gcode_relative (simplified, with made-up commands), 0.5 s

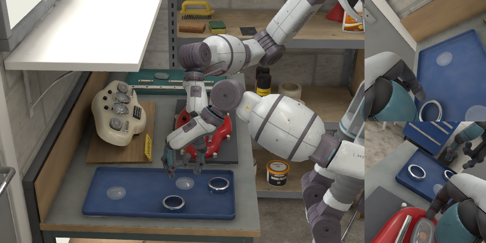R 494 102 69, 0 0 -100, 2 100 0, 46, tips 22 12 153, 21 103 154, 9 55 90. L 527 365 103, -1 1 -100, -94 -34 1, 33, tips 21 -21 153, 22 -94 155, 8 -54 93. Base. Camera 451 1592 925, 6 -88 -48, -100 -6 -1

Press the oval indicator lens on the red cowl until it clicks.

T1 G91 G1 X2.4 Y0.2 Z19.4 A0.0 B0.0 C0.0 S46.8
T1 M100 (middle) 0.0 0.2 0.9
T2 G91 G1 X0.0 Y0.0 Z0.0 A0.0 B0.0 C0.0 S32.6
